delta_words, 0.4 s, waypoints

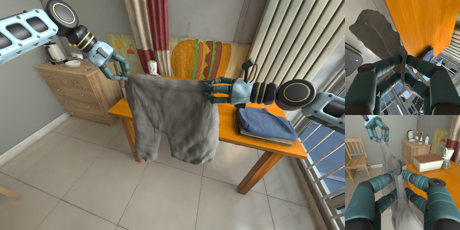R 119 215 395, -81 20 55, 56 1 83, 0, tips 19 -10 129, 19 4 127, -19 7 128, -19 -8 128. L -189 208 486, 52 82 24, 54 -53 65, 0, tips 18 9 129, 19 -7 128, -19 -9 130, -19 7 129. Base. Head 8 40. Camera 599, 0 64 76, 100 0 0

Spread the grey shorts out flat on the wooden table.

R down 33 near 1 tipaway 0t500519490i500478486m500474484r500527483 L left 1 down 34 tipaway 0t500483491i500526484m500528482r500474483
